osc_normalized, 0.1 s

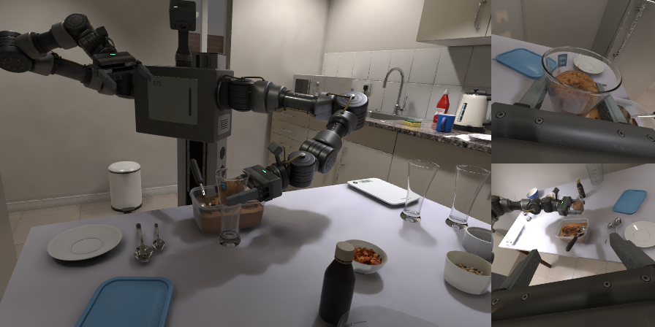R 376 24 361, 24 85 -47, 92 -36 -17, 110. L 525 394 133, 68 -70 -21, -72 -70 0, 68. Camera 1111 634 404, -91 -30 -29, -33 94 6

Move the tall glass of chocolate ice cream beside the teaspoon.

[0.000, 0.000, 0.000, 0.000, 0.000, 0.000, -1.00, 0.007, 0.008, 0.020, 0.000, 0.000, 0.000, -0.05]
